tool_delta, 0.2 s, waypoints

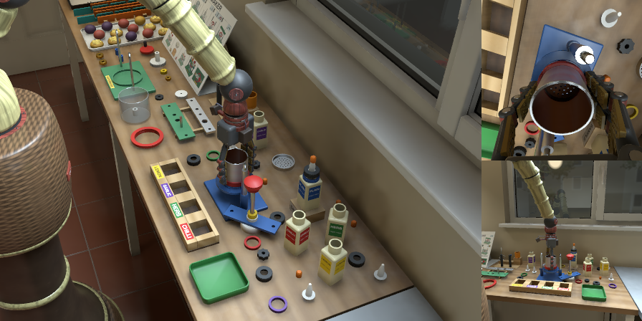R -2 1054 1217, 0 100 0, 72 0 70, 78. Base. Camera 2001, 1 64 77, 100 -1 0

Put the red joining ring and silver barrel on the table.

R499500490500500500490 B500500500
